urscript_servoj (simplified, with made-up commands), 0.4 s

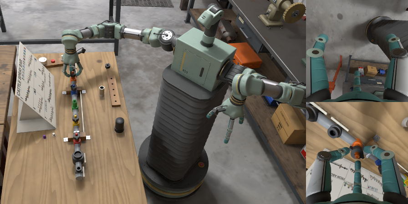R joints 58 73 -44 79 -147 127 78, 438 -586 988, 1 0 -100, 53 84 0, 41, tips 0 -29 146, 27 12 147, -21 15 146. L joints 143 59 -115 111 -103 126 -85, 381 325 1215, 0 0 -100, 0 -100 0, 142, tips 0 82 147, 71 -41 147, -71 -41 147. Torso joints 398. Base. Camera 1316 493 2154, -62 -36 -70, -60 79 13
right: servoj([1.0068, 1.2791, -0.7717, 1.3871, -2.5684, 2.2230, 1.3660])
right: rq_move(182)
right: set_thumb([0.000, -0.029, 0.146])
right: set_index([0.027, 0.012, 0.147])
right: set_middle([-0.021, 0.015, 0.146])
left: servoj([2.4939, 1.0229, -2.0101, 1.9334, -1.7924, 2.1935, -1.4838])
left: rq_move(0)
left: set_thumb([0.000, 0.082, 0.147])
left: set_index([0.071, -0.041, 0.147])
left: set_middle([-0.071, -0.041, 0.147])
set_torso([0.398])
set_base([0.000, 0.000, 0.0000])

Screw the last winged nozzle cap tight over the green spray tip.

right: servoj([0.9769, 1.4384, -0.7463, 1.5594, -2.4628, 2.2528, 1.3989])
right: rq_move(173)
right: set_thumb([0.000, -0.031, 0.146])
right: set_index([0.027, 0.015, 0.147])
right: set_middle([-0.026, 0.016, 0.147])
left: servoj([2.4920, 1.0207, -2.0098, 1.9316, -1.7919, 2.1922, -1.4830])
set_base([0.000, 0.000, -0.0005])
